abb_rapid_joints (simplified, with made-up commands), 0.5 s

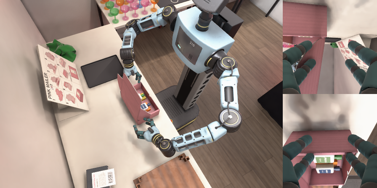R joints 48 39 -55 111 -109 89 62, 431 -83 904, 1 31 -95, -100 4 0, 58, tips 18 -37 131, 19 38 131, -19 37 130, -19 -37 131. L joints 85 59 -108 75 -19 58 -10, 539 215 938, 12 -86 -50, 99 14 0, 58, tips 19 37 131, 19 -37 131, -19 -34 131, -19 37 131. Torso joints 700. Base. Camera 723 493 1886, -26 -42 -87, -86 50 2
T_ROB_R: MoveAbsJ [48.1,39.3,-55.3,111.0,-109.3,89.2,61.6], v10, fine, tool0;
T_ROB_R: g_MoveTo 58.2;
T_ROB_R: Set_thumb [18.5,-36.8,130.7];
T_ROB_R: Set_index [18.6,37.6,131.1];
T_ROB_R: Set_middle [-18.6,36.9,130.3];
T_ROB_R: Set_ring [-18.6,-37.2,130.7];
T_ROB_L: MoveAbsJ [84.7,58.7,-108.1,75.5,-19.2,58.4,-9.8], v10, fine, tool0;
T_ROB_L: g_MoveTo 58.1;
T_ROB_L: Set_thumb [18.5,37.4,130.8];
T_ROB_L: Set_index [18.6,-36.8,130.6];
T_ROB_L: Set_middle [-18.6,-33.8,130.6];
T_ROB_L: Set_ring [-18.6,36.9,131.1];
Set_torso [699.7];
Set_base [0.0,0.0,0.0];

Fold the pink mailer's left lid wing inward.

T_ROB_R: MoveAbsJ [48.0,38.9,-56.1,110.6,-110.3,89.1,61.6], v10, fine, tool0;
T_ROB_R: Set_thumb [18.5,-37.6,130.7];
T_ROB_R: Set_index [18.6,37.3,131.1];
T_ROB_R: Set_middle [-18.6,37.9,132.3];
T_ROB_R: Set_ring [-18.6,-37.2,130.9];
T_ROB_L: MoveAbsJ [84.3,50.4,-106.9,72.7,-20.6,62.6,-10.3], v150, fine, tool0;
T_ROB_L: g_MoveTo 58.7;
T_ROB_L: Set_thumb [18.5,37.4,131.4];
T_ROB_L: Set_index [18.6,-37.2,130.6];
T_ROB_L: Set_middle [-18.6,-40.5,131.4];
T_ROB_L: Set_ring [-18.6,37.3,131.1];
